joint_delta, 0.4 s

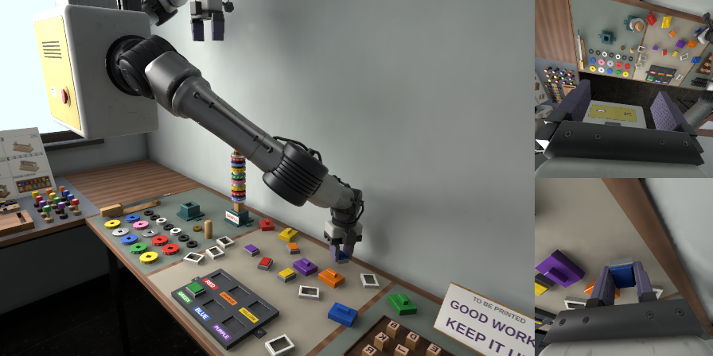R joints 31 56 -58 76 64 -64 -45, 457 -475 41, 0 -1 -100, 88 -47 0, 31. L joints 120 18 -78 109 124 -99 97, 340 1 638, 0 0 -100, 0 -100 0, 94. Torso joints 439. Base. Camera -303 -949 583, 65 68 -34, 73 -69 2

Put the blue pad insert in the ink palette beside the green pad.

R433626472720481536573496 L501500500499501499500500
